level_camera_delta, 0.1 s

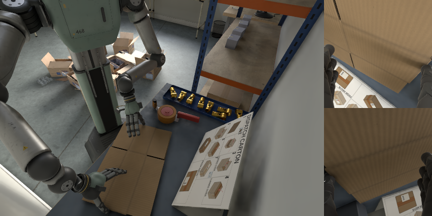R -172 734 243, 48 86 18, 24 -32 92, 126, tips 0 -79 143, 23 74 147, 0 74 147, -23 74 147. L -97 720 546, 29 79 -54, 22 50 84, 126, tips 0 80 143, 23 -74 147, 0 -74 147, -23 -74 147. Base. Camera 776, 3 72 70, 100 -4 0

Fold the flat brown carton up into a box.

R501500502501500500494t500507503i500500500m500500500r500500500 L499499499499500500495t500494502i500500500m500500500r500500500 B500500500
